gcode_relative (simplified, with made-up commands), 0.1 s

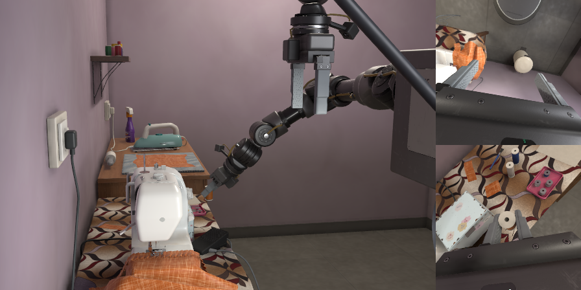R 458 -765 868, 55 -42 -72, -61 -79 0, 26. L 386 -20 1224, 0 0 -100, 0 100 0, 110. Camera 689 804 1293, -16 -97 -16, -99 17 0

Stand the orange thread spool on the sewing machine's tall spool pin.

T1 G91 G1 X4.5 Y7.1 Z21.2 A-0.1 B0.1 C2.6 S21.4
